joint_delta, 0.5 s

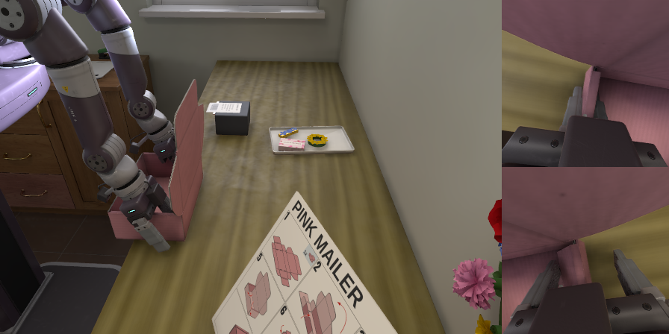R joints -3 67 -4 110 5 -19 -1, 522 -168 813, 43 0 -90, -2 -100 0, 85. L joints -18 58 19 92 32 -15 -15, 517 74 803, 42 1 -91, 0 -100 -1, 13. Torso joints 757. Base. Camera 747 -734 1383, -5 82 -57, 100 6 -1

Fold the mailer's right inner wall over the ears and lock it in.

R491502498497567506432426 L499515498492505492491491 B500500500
